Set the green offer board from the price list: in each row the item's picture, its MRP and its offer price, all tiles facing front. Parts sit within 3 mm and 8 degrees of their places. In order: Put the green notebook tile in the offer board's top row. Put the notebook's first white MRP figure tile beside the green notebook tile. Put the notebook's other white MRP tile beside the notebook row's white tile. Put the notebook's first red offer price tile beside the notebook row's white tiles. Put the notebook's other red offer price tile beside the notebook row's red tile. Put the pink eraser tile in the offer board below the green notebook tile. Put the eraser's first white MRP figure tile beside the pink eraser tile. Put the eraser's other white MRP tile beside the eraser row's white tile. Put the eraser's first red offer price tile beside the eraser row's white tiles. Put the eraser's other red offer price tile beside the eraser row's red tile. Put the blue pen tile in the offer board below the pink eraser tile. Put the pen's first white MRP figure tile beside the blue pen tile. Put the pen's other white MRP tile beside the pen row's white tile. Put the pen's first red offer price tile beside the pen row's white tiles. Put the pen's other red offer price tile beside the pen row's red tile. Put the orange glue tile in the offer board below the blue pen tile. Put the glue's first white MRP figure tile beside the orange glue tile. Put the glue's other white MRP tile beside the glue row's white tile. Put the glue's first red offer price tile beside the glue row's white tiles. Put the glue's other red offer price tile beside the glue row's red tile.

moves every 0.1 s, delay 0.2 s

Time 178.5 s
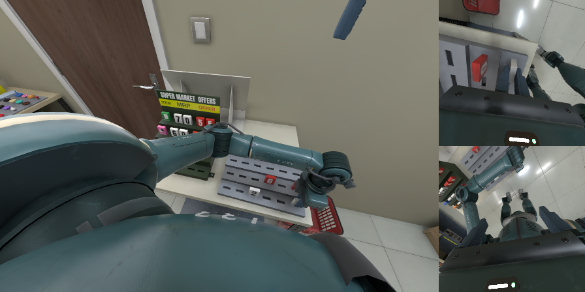C547 R537511278501600500581499441110e578473218 L566633299500600501473501404011e495577321 E537547

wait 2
L500494500
L499486500
L496476502
L490469504
L477470509
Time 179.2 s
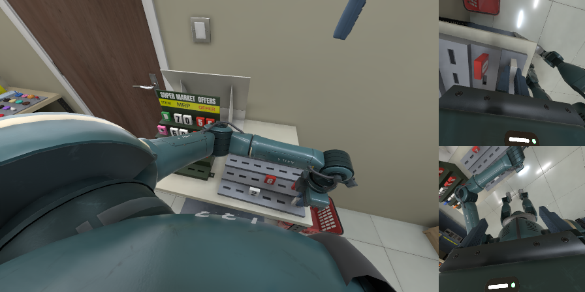C547 R537511278501600500581499441110e578473218 L566629299500600501473501404011e494575322 E537547

L465475513e470497519
L455484517
L450491518500499500500
L448497519
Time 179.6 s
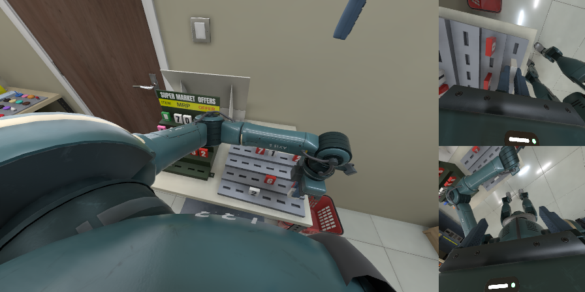C547 R537511278501600500581499441110e578473218 L555617303501600501473501404011e482573330 E537547

L447500519
L447502519
L447502519500499501500
L447502519
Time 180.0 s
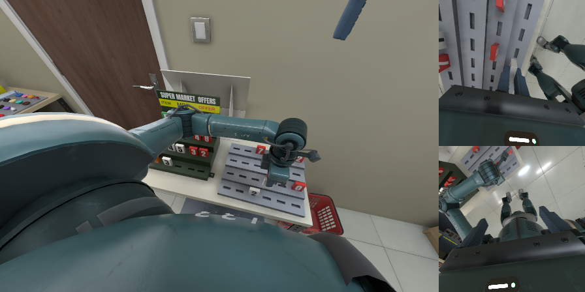C547 R537511278501600500581499441110e578473218 L533616311501600501474501403011e459572336 E537547

L447502519
L448502519
L448502519
L447502519500499501500
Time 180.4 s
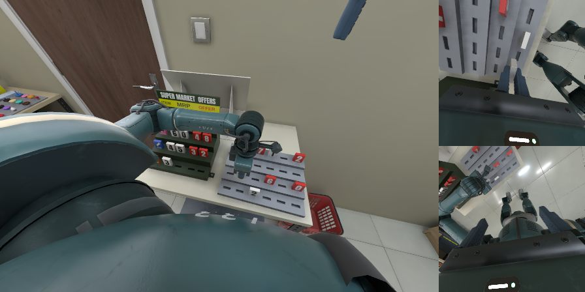C547 R537511278501600500581499441110e578473218 L510616318501600500475500403011e434567335 E537547

L447501519
L448501519
L448502519
L448502520
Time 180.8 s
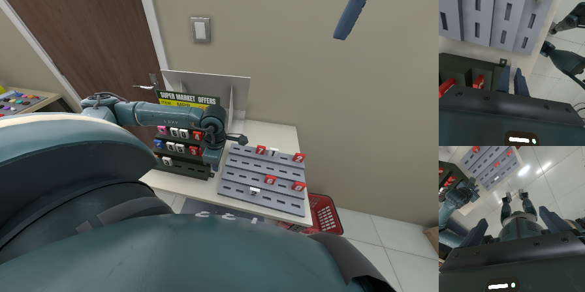C547 R537511278501600500581499441110e578473218 L488617326500600500476500403011e410556326 E537547

L448503519500499501500
L450506519
L453510517
L463514514
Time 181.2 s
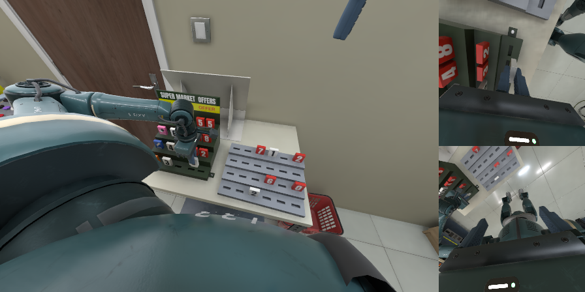C547 R537511278501600500581499441110e578473218 L465618334500600500477500403011e394542313 E537547

L473517510
L486516506
L494512502
L499507500
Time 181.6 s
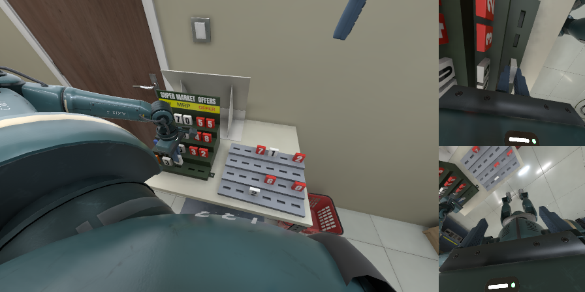C547 R537511278501600500581499441110e578473218 L451624339500600500477500403011e391537309 E537547

hold
hold
hold
hold
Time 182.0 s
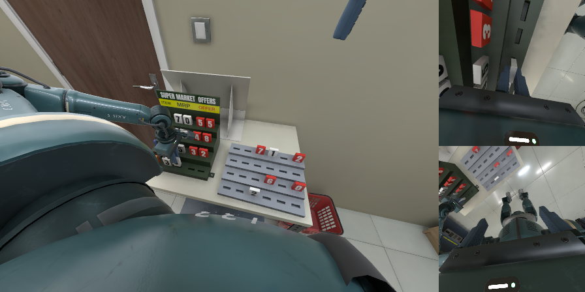C547 R537511278501600500581499441110e578473218 L450627339500600500477500403011e391537309 E537547

L500501500500500499500
L500503500
L499504500
L499505500
L500506500
L500506500
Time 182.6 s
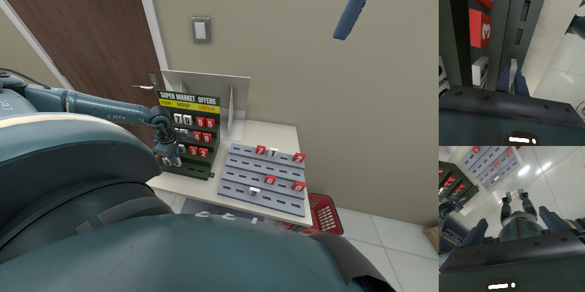C547 R537511278501600500581499441110e578473218 L450628339500600500477500403011e391537309 E537547

L500506500
L500506500
L500505500
hold
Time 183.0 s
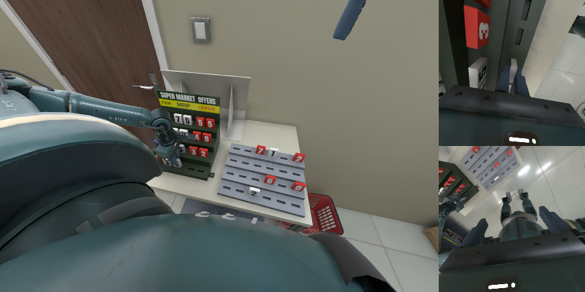C547 R537511278501600500581499441110e578473218 L450631339501600500477500403011e391538310 E537547

hold
L500500500
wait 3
L500500500500500500513
hold
